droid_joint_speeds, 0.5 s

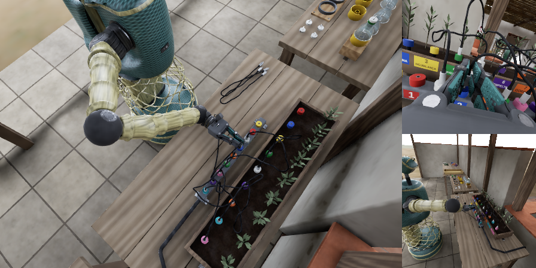R joints 117 40 34 127 -11 85 132, 786 -210 96, 100 -6 2, -6 -100 0, 11. Torso joints 512. Camera 931 -605 1100, -28 30 -91, 81 59 -5

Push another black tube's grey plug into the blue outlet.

[-0.02, -0.01, 0.00, -0.02, 0.01, -0.01, 0.00, 1.00, -0.002]
